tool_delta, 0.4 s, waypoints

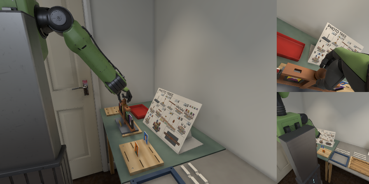R -112 352 1001, 0 100 -3, 100 0 8, 35, tips 15 22 124, 24 72 125, 6 72 125, -10 40 64. Base. Camera 558, -1 28 96, 100 3 0

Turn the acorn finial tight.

R500500500497490464501t500500500i500500500m500500500r500500502 B500500500
